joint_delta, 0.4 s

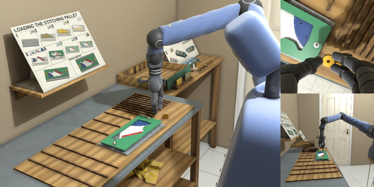R joints 137 54 -138 113 -74 20 -151, 671 -440 79, -1 -1 -100, 37 -93 0, 18, tips 0 -22 176, 15 20 178, -15 18 178. Torso joints 477. Base. Camera -132 906 826, 51 -77 -39, -84 -54 -3

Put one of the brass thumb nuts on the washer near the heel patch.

R485481514516524500501485t500509496i500493497m500493497 B500500500
